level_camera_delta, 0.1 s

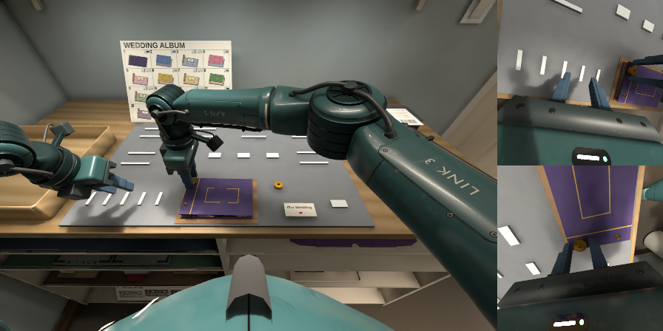R -151 381 344, 0 100 0, 0 0 -100, 32. L -303 353 292, 18 89 41, 98 -20 0, 36. Base. Head 0 44. Camera 433, 0 69 72, 100 0 0

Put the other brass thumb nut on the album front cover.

R521486496500489501500 L531502504496501502501 B500500500 E499500
